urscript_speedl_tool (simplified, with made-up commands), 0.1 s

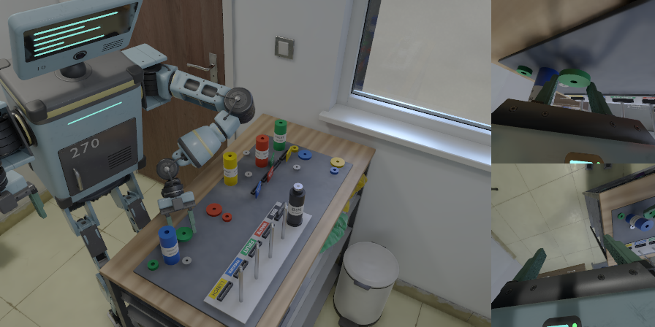R -505 667 577, 7 100 -6, 59 0 81, 110. L -197 976 830, 23 76 -60, 93 0 36, 55. Base. Camera 1025, 0 64 77, 100 0 0

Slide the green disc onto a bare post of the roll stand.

right: speedl(in_tool([0.000, 0.000, 0.000, 0.00, 0.00, 0.00]), a=5)
right: rq_move(0)
left: speedl(in_tool([-0.159, 0.064, -0.112, -0.27, 0.00, -0.33]), a=5)
left: rq_move(151)
set_base([0.000, 0.000, 0.00])
